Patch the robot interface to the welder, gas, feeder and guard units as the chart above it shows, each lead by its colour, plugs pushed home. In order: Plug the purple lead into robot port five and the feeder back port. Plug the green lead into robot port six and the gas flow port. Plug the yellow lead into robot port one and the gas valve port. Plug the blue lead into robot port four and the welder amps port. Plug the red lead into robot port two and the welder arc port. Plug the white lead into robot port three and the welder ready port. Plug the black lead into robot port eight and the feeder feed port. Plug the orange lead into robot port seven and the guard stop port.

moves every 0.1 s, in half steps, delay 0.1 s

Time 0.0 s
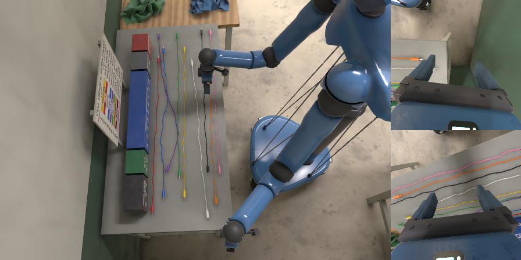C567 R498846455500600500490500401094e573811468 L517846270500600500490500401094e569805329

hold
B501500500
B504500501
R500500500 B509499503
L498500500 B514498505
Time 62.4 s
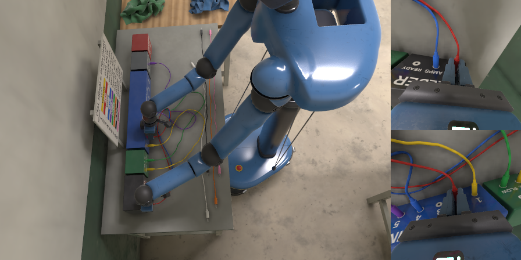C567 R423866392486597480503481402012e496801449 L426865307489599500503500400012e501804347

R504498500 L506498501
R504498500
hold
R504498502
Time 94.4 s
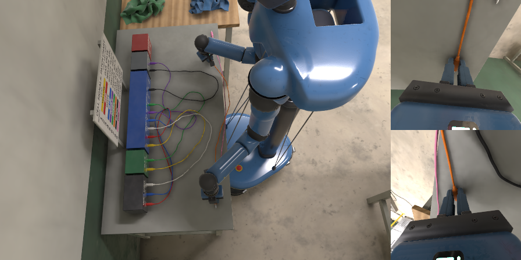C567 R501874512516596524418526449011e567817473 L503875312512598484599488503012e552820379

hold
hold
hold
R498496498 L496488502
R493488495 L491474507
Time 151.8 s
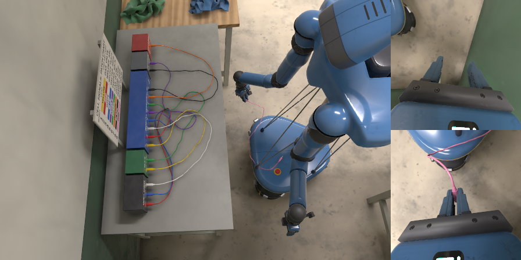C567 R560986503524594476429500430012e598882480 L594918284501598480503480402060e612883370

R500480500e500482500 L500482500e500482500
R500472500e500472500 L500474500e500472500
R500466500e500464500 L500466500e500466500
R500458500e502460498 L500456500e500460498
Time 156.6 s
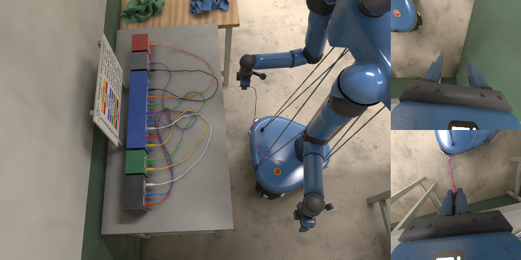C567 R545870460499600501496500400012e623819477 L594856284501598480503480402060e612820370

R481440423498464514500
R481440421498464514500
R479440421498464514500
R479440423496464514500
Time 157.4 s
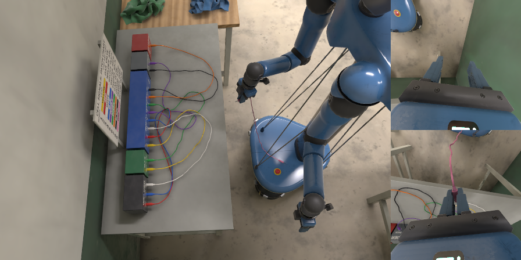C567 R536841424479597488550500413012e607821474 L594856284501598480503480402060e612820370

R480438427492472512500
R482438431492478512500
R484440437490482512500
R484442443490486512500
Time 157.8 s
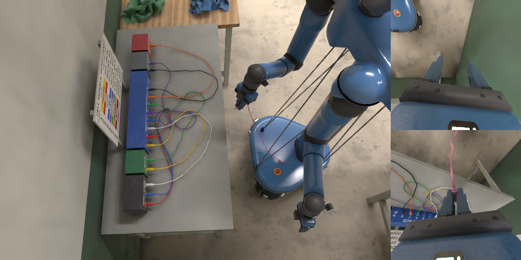C567 R533829411474594479563500422012e598820466 L594856284501598480503480402060e612820370

R484444447492488512500
R486446449492490510500
R486448451492492508500
R488450456492494508500
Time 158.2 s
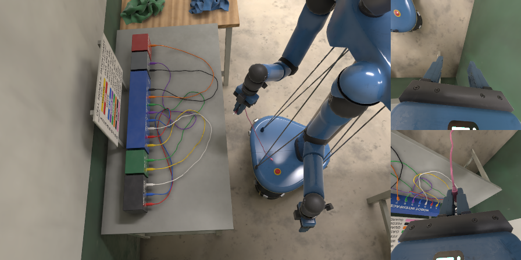C567 R529816398468590470569500427012e591818458 L594856284501598480503480402060e612820370

R489456462492494508500
R493470474494496506500
R496484486496498504500
R498492494498498502500
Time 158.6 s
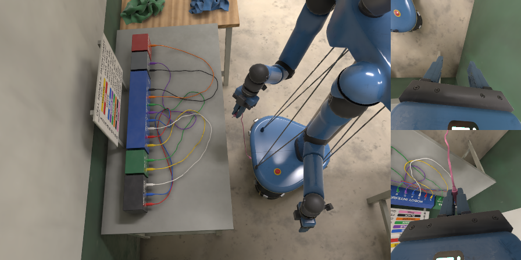C567 R528811394466588466570500429012e587816454 L594856284501598480503480402060e612820370

R498496498
hold
hold
hold
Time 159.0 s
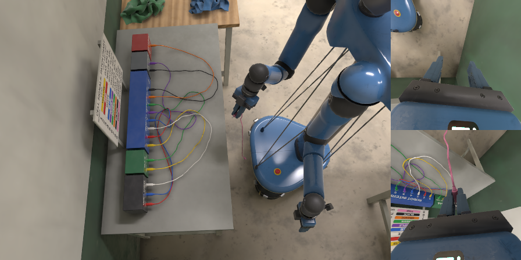C567 R527810393466587466571500430012e587816453 L594856284501598480503480402060e612820370

hold
hold
hold
hold
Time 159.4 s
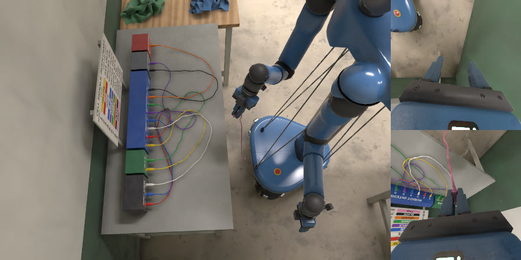C567 R527810393466587466571500430012e587816453 L594856284501598480503480402060e612820370

hold
hold
hold
hold
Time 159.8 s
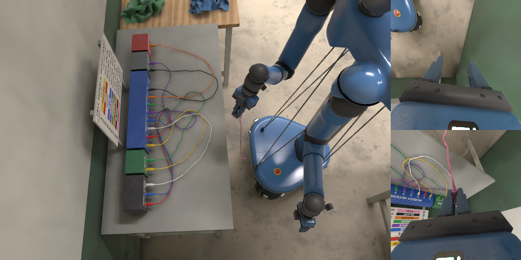C567 R527810393466587466571500430012e587816453 L594856284501598480503480402060e612820370

hold
hold
hold
hold
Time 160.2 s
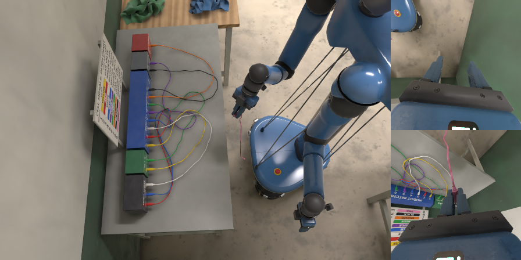C567 R527810393466587466571500430012e587816453 L594856284501598480503480402060e612820370

hold
hold
hold
R498488492498500502500
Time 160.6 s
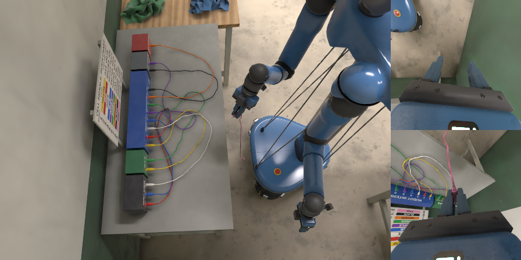C567 R527810393466587466571500430012e587816453 L594856284501598480503480402060e612820370

R497474482496498504500
R491454466492496508500
R486434451490494512500
R484420443488494514500
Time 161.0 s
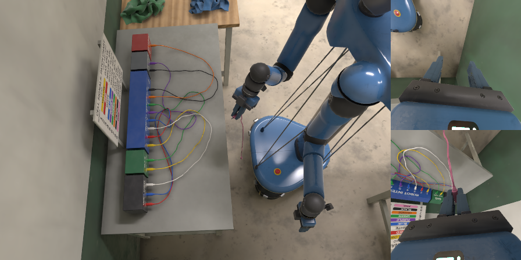C567 R525801386462583460573500431012e582813447 L594856284501598480503480402060e612820370

R484414443486494514500
R484410447484494513500
R488406452484494513500
R489402458484496513500
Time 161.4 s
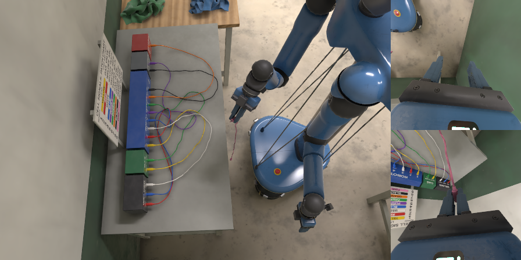C567 R522778373455573448576500435012e575806436 L594856284501598480503480402060e612820370

R489398462484496513500
R491398466486496512500
R491398468486498512500
R491398468484498513500
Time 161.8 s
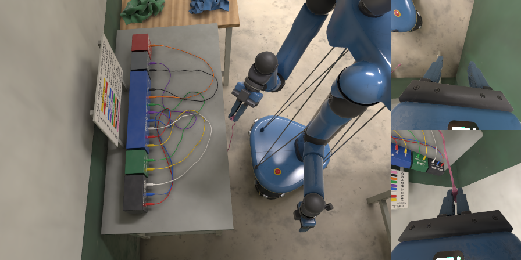C567 R520758366451563440577500437012e568795425 L594856284501598480503480402060e612820370

R493396470484498513500
R493396472486498512500
R493396474486498512500
R495396476486496512500
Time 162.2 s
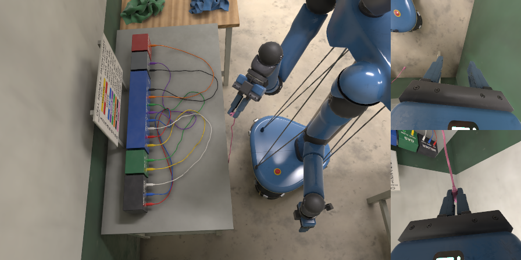C567 R518735360447551433578500438012e562783415 L594856284501598480503480402060e612820370

R495396478486498512500
R495394480486498512500
R497392482486498510500
R498392486488498510500
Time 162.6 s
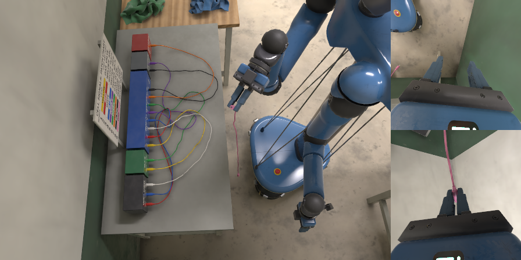C567 R517712355444540427579500439012e557768408 L594856284501598480503480402060e612820370

R498394488488498510500
R498394492488500510500
R500392494488500508500
R502392494490500508500
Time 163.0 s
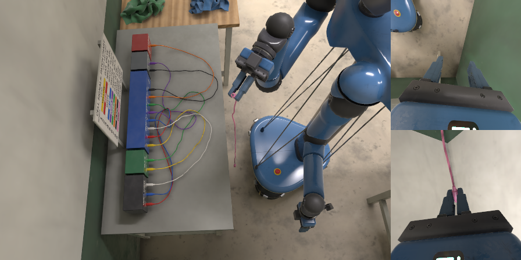C567 R516685352442529423580500440012e554751403 L594856284501598480503480402060e612820370

R502392496490498508500
R500392496490498508500
R500390496488500510500
R502388496488500510500
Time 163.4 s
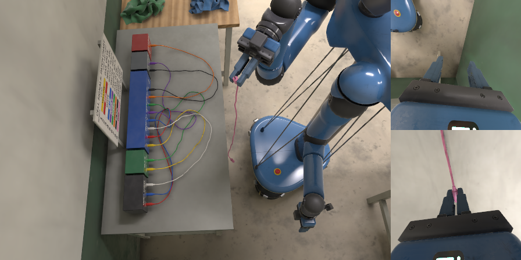C567 R516661351441519421580500440012e553732400 L594856284501598480503480402060e612820370

R498396494490500508500
R484408485492500508500
R469426479492502506500
R455454472494504504500
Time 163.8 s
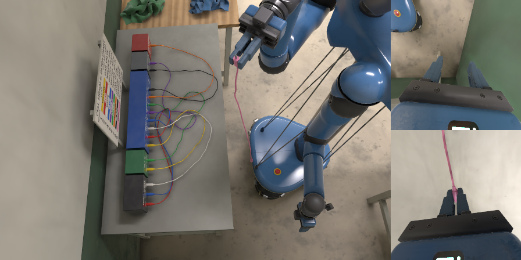C567 R512643347440512421580500440012e553716402 L594856284501598480503480402060e612820370

R447476468496504504500
R447492468
R451500472498504500500
R457502475
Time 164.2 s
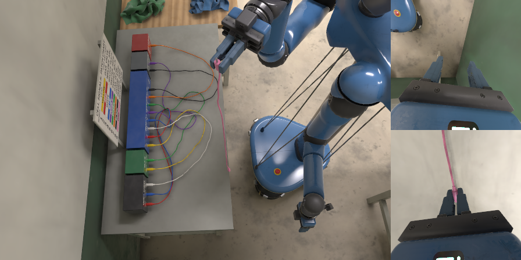C567 R502641341438511422578500438012e552712404 L594856284501598480503480402060e612820370

R461502477500504500500
R473502483
R484502491
R492502496
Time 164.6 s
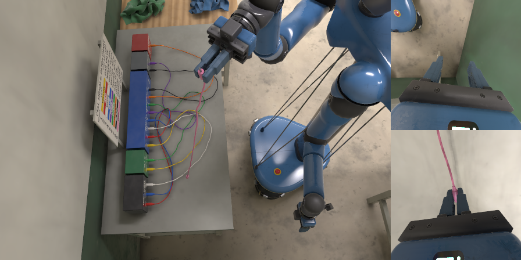C567 R495642337437511423577500436012e551710405 L594856284501598480503480402060e612820370

R496500498
hold
hold
hold
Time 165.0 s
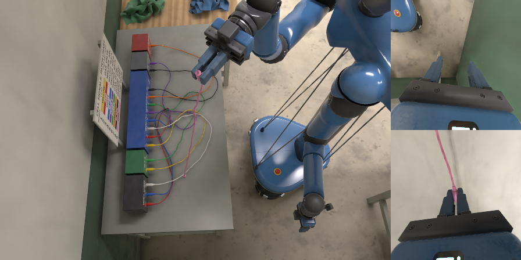C567 R495642337437510423577500436012e551710405 L594856284501598480503480402060e612820370

hold
hold
hold
R502500500
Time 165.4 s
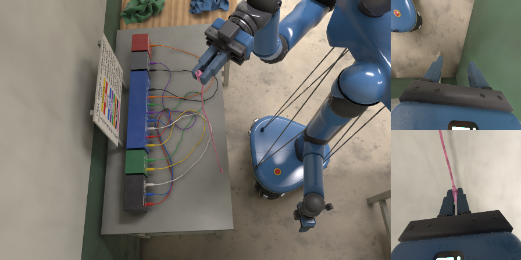C567 R495642337437511423577500436012e551710405 L594856284501598480503480402060e612820370

hold
hold
hold
hold
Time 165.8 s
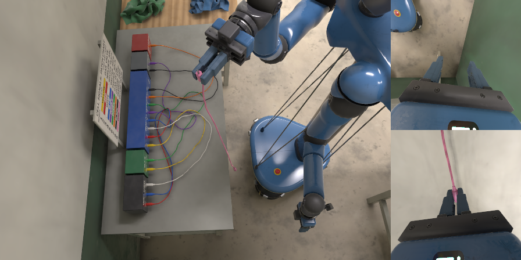C567 R495642337437511423577500436012e551710405 L594856284501598480503480402060e612820370

hold
hold
hold
hold
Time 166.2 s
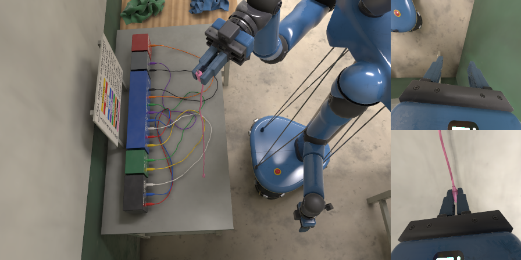C567 R495642337437511423577500436012e551710405 L594856284501598480503480402060e612820370

hold
hold
hold
hold
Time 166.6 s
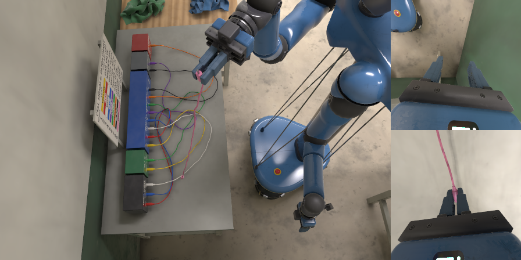C567 R495642337437511423577500436012e551710405 L594856284501598480503480402060e612820370

hold
hold
hold
hold
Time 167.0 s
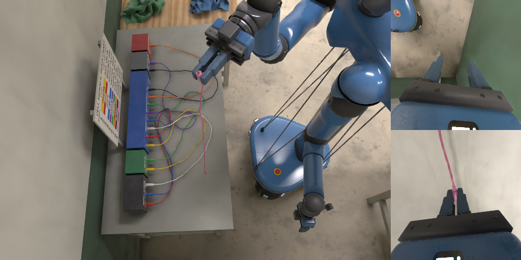C567 R495642337437511423577500436012e551710405 L594856284501598480503480402060e612820370

hold
hold
hold
hold
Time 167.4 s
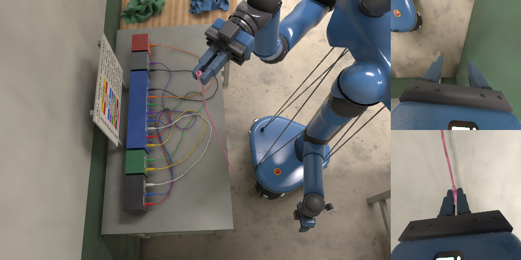C567 R495642337437511423577500436012e551710405 L594856284501598480503480402060e612820370

hold
hold
hold
hold
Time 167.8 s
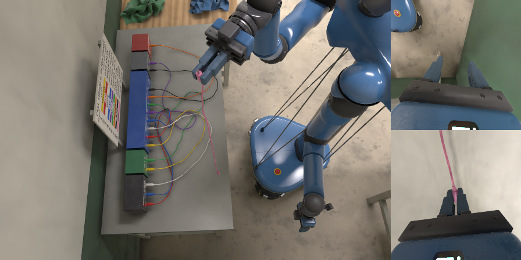C567 R495642337437511423577500436012e551710405 L594856284501598480503480402060e612820370

hold
hold
hold
hold
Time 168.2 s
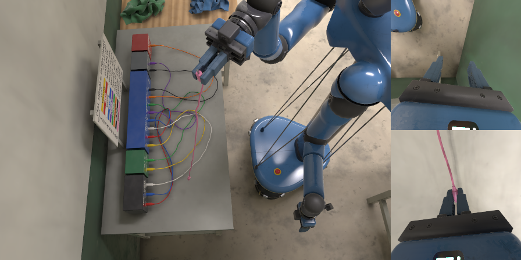C567 R495642337437511423577500436012e551710405 L594856284501598480503480402060e612820370

hold
hold
hold
hold
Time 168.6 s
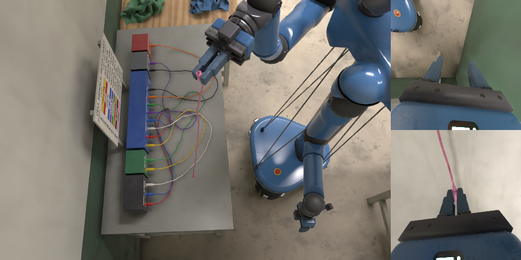C567 R495642337437511423577500436012e551710405 L594856284501598480503480402060e612820370

hold
hold
hold
hold
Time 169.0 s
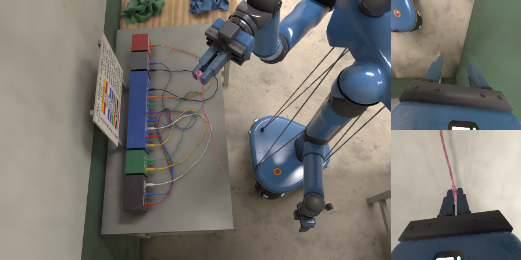C567 R495642337437511423577500436012e551710405 L594856284501598480503480402060e612820370

hold
hold
hold
hold
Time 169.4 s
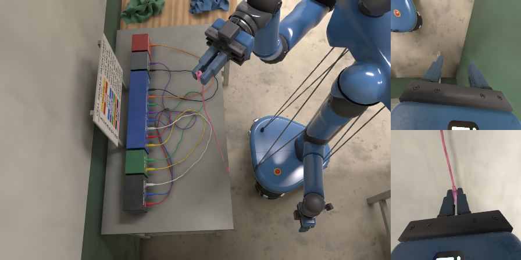C567 R495642337437511423577500436012e551710405 L594856284501598480503480402060e612820370

hold
hold
hold
hold
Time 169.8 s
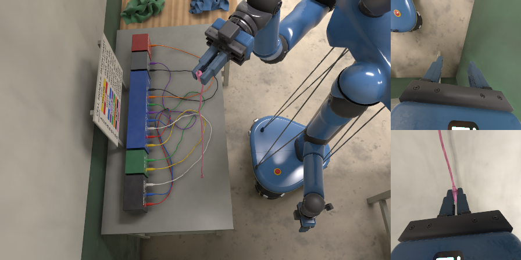C567 R495642337437511423577500436012e551710405 L594856284501598480503480402060e612820370

hold
hold
hold
hold
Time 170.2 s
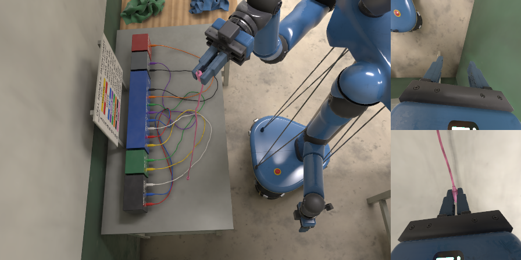C567 R495642337437511423577500436012e551710405 L594856284501598480503480402060e612820370

hold
hold
hold
hold
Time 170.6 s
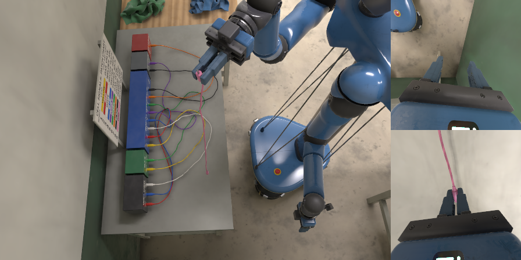C567 R495642337437511423577500436012e551710405 L594856284501598480503480402060e612820370

hold
hold
hold
hold
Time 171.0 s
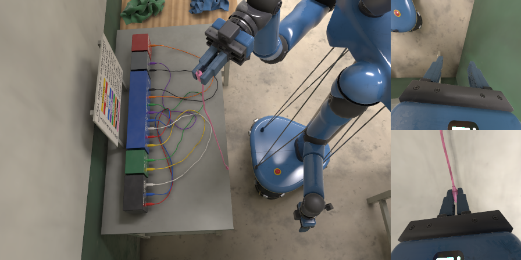C567 R495642337437511423577500436012e551710405 L594856284501598480503480402060e612820370

hold
hold
hold
hold
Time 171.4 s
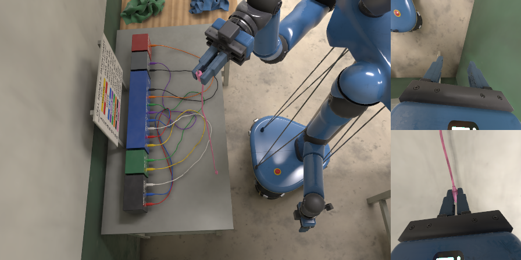C567 R495642337437511423577500436012e551710405 L594856284501598480503480402060e612820370

hold
hold
hold
hold
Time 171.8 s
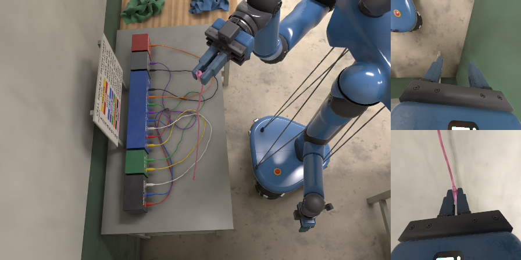C567 R495642337437511423577500436012e551710405 L594856284501598480503480402060e612820370

hold
hold
hold
hold
